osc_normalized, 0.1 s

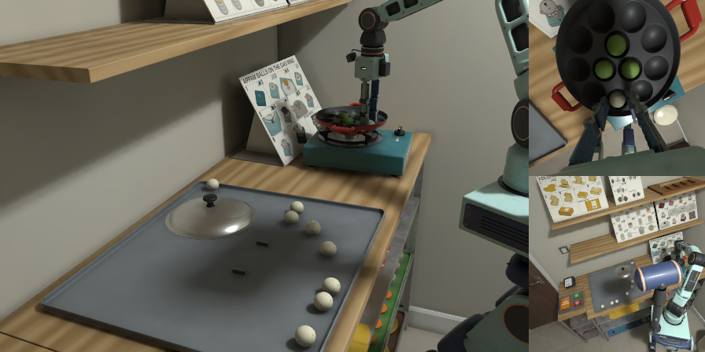R 554 -40 154, -1 0 -100, 26 -97 0, 38. Base. Camera -445 1084 595, 74 -55 -39, -60 -80 -2

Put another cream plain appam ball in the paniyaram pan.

[-0.001, 0.003, 0.059, 0.000, 0.000, 0.000, 0.45, 0.000, 0.000, 0.000]
